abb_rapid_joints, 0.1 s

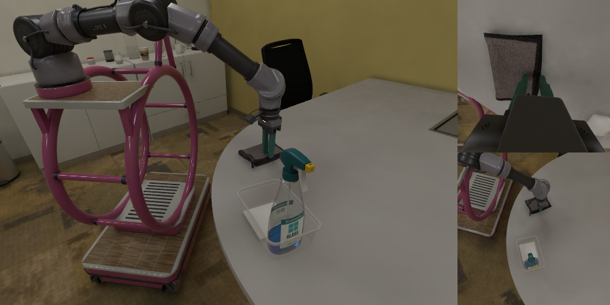R joints -79 79 21 54 -43 60 -42, 245 656 33, 0 0 -100, 80 60 0, 24. Camera 1045 665 515, -84 -16 -51, -16 99 -5
MoveAbsJ [-79.3,78.5,20.7,54.0,-42.7,60.0,-42.0], vmax, fine, tool0;
g_MoveTo 24.2;

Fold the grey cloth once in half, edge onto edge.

MoveAbsJ [-79.2,79.7,20.5,53.3,-42.6,59.4,-41.7], vmax, fine, tool0;
